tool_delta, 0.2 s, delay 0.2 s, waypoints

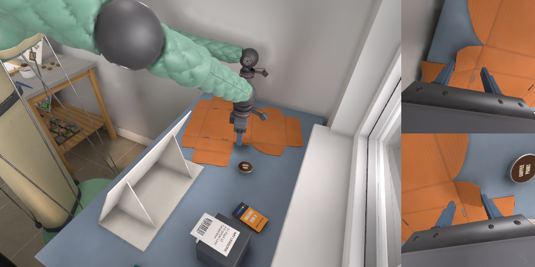R 140 642 739, 1 100 4, -22 4 -97, 61. L 201 641 1033, -1 100 -5, -21 -5 -98, 61. Base. Camera 700, -2 64 77, 100 4 0

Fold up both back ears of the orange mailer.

R500485495501500498499 L499515494497500500499 B500500500
